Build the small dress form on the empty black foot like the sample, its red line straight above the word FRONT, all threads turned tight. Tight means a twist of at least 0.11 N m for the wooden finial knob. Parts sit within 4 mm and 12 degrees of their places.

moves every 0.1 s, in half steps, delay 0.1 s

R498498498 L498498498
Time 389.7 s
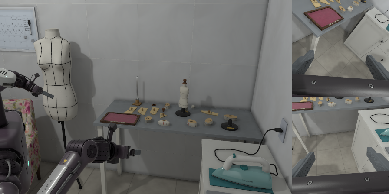C520 R476640464535550579593491465110e418633348 L345642631583553515537467413110e267626549

B501500501
B505499504
B509499508
R502502498 B514499512
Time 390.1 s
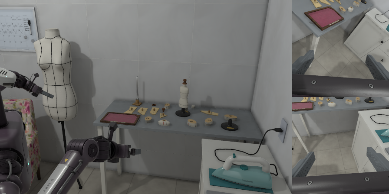C520 R478640466534550580594490466110e421633350 L344641631583553516538467413110e268626548

B519498516
B523497521
B527497524
B531497527
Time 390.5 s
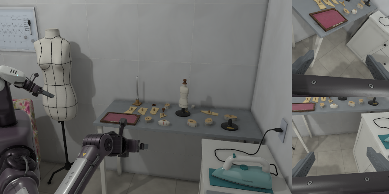C520 R487640477529550581595491472110e437633358 L343641634582553521543467416110e272626547

B536497531
B539497535
B543497538
B546497540
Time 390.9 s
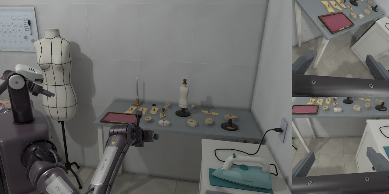C520 R500640499520550584598491482110e463633375 L341641639579553530552467421110e279626545

B549496543
B551496546
B554496548
B557496550
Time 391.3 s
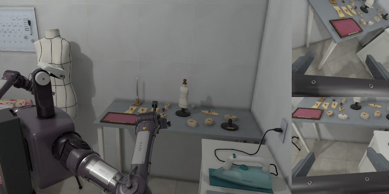C520 R514640529508550586599491496110e495633401 L337641646574553541562467429110e289626543

B559496552
B561496554
B562496555
B563496556
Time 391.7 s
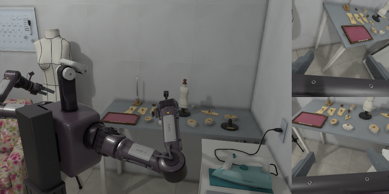C520 R525640567494550586599491513110e528633437 L331641652566553553573467440110e300626543

B564496556
B565495557
B564495557
B564496557
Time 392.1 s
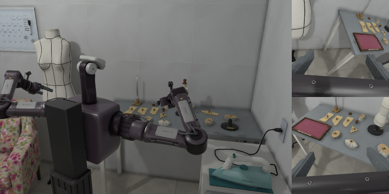C520 R530640608478550584595491530110e555633481 L324641658556553563583467454110e313626545

B564496556
B563496555
B561496554
B560496553
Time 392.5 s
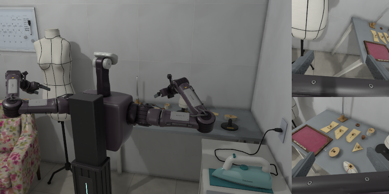C520 R527640649464550579588491546110e574633528 L315641663544553572589467469110e324626550

B558496551
B556496549
B553496547
B551496545
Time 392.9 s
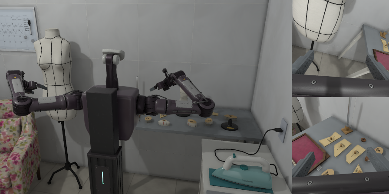C520 R519640685453550572580491559110e584633573 L307641665533553578593467483110e334626555

B548496543
B545496540
B541497536
B537497533
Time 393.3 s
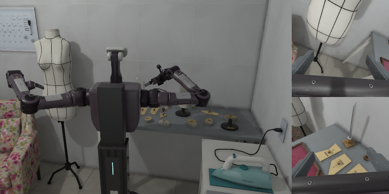C520 R508640712444550566572491569110e587633609 L301641667523553582594467495110e341626560

B533497530
B530497526
B526498522
B521498519
